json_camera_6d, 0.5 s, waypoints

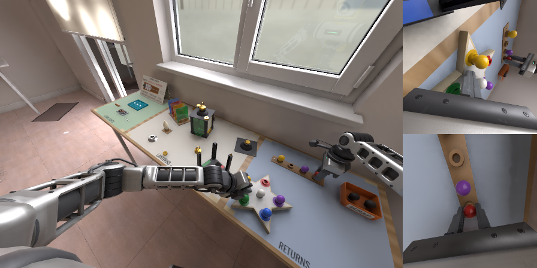R 507 178 582, 1 74 68, 61 -54 58, 26. L 182 218 525, 71 41 57, 68 -58 -44, 0. Base. Camera 555, 0 -74 -68
{"right": {"position": [0.507, 0.178, 0.582], "rotation": [-0.793, -0.407, 0.452, 0.609, -0.539, 0.582], "gripper": 0.026}, "left": {"position": [0.182, 0.218, 0.525], "rotation": [-0.149, -0.702, 0.696, 0.684, -0.582, -0.440], "gripper": 0.000}, "base": [0.000, 0.000, 0.000]}

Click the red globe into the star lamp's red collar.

{"right": {"position": [0.503, 0.152, 0.558], "rotation": [-0.794, -0.407, 0.452, 0.609, -0.535, 0.586], "gripper": 0.001}, "left": {"position": [0.180, 0.229, 0.535], "rotation": [-0.152, -0.702, 0.696, 0.707, -0.569, -0.420], "gripper": 0.000}, "base": [0.000, 0.000, 0.000]}
